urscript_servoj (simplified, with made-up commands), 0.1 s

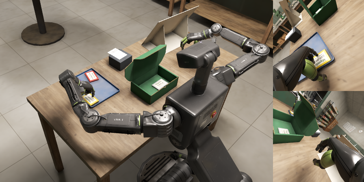R joints 52 111 -48 107 147 -50 -55, 379 -422 959, 26 20 -94, 72 61 33, 30, tips 15 24 125, 24 69 125, 6 70 125, -10 40 67, -21 39 60. L joints 82 44 -71 63 110 -88 -72, 548 268 835, 1 7 -100, 1 100 7, 52, tips 15 -1 125, 15 -92 125, 6 -43 74, -10 -40 66, -21 -39 60. Torso joints 266. Base. Camera -378 849 1921, 49 -53 -69, -70 -71 5
right: servoj([0.9048, 1.9430, -0.8437, 1.8669, 2.5601, -0.8810, -0.9666])
right: rq_move(175)
right: set_thumb([0.015, 0.024, 0.125])
right: set_index([0.024, 0.069, 0.125])
right: set_middle([0.006, 0.070, 0.125])
right: set_ring([-0.010, 0.040, 0.067])
right: set_little([-0.021, 0.039, 0.060])
left: servoj([1.4299, 0.7673, -1.2451, 1.0980, 1.9228, -1.5443, -1.2519])
left: rq_move(118)
left: set_thumb([0.015, -0.001, 0.125])
left: set_index([0.015, -0.092, 0.125])
left: set_middle([0.006, -0.043, 0.074])
left: set_ring([-0.010, -0.040, 0.066])
left: set_little([-0.021, -0.039, 0.060])
set_torso([0.266])
set_base([0.000, 0.000, 0.0000])

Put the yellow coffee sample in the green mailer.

right: servoj([0.9038, 1.9421, -0.8425, 1.8665, 2.5590, -0.8810, -0.9655])
right: set_middle([0.006, 0.069, 0.125])
left: servoj([1.4163, 0.7710, -1.2474, 1.1066, 1.9107, -1.5264, -1.2487])
left: rq_move(116)
left: set_thumb([0.016, -0.001, 0.124])
left: set_index([0.015, -0.093, 0.125])
set_base([0.000, 0.000, 0.0002])
